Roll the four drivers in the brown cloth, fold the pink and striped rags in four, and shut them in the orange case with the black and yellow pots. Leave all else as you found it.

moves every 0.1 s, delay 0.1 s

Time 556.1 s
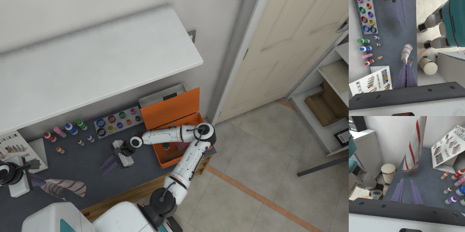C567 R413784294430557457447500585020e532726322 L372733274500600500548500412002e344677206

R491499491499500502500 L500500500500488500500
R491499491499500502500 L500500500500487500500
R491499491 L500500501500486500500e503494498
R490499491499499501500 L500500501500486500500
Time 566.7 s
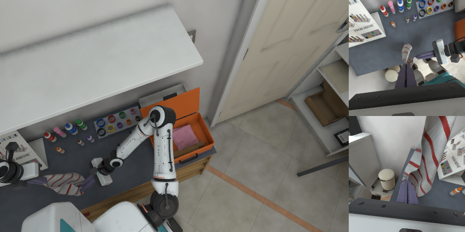C567 R390785274429557458449500586002e490700330 L372735275503600500595498530002e349669203

R519490511504500493500 L501504500500484499500
R519490511504500493500 L502503500500484499500
R519489510504501493500 L501504501500485499500
R518489508504501493500e520488492 L500504500500485499500
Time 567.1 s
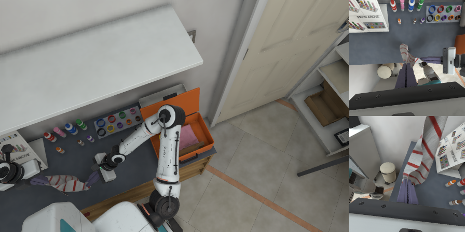C567 R399781279436567463450500586002e499691327 L372736276504600501586496551002e351668202

R518489507504500492500 L501504500500484499500
R518489508504501492500e519495493 L502504501499484498500
R518489507504502491500e517495493 L502504500499485497500
R518489506504502490500e514496494 L502504500499485497500e494506501
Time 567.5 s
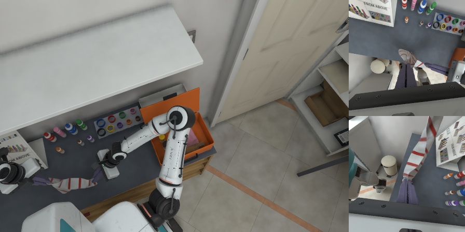C567 R407776283443576468451500587002e508687323 L373738276506600501571495570002e351667202

R518489505504502490500e512497495 L503504500499485497500
R517489506504502490500e510498496 L504505500498485497500
R517488506504503491500e509499496 L505505500498485497500
R517487506504503491500e508500497 L505505501498485497500e496504501
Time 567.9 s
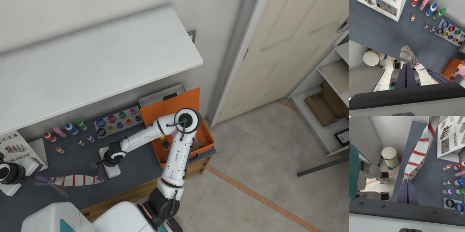C567 R415771286454585475454501589002e514686321 L374740276510599501553494585002e350669202

R517487506504502490500e505500498 L505505501499485497500e492508501
R517488506504502490500e502499498 L505506501499485497500e494506500
R516487505504502490500e500498499 L506505500499485497500
R516486505504502490500e498497499 L507505500498484497500
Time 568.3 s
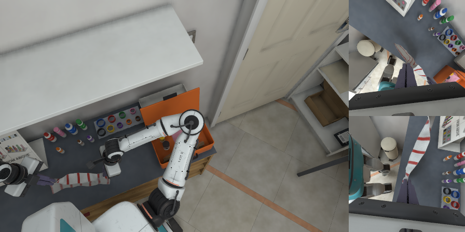C567 R422765289465592482458501591002e516686320 L376743276514599502532494594002e348671202

R516487505504502490500 L506505500498484497500e497503500
R515487505504503491500 L507506501499485497500e493507500
R515486505504503491500 L507506501499485497500
R515485505504502490500 L507506501499485497500
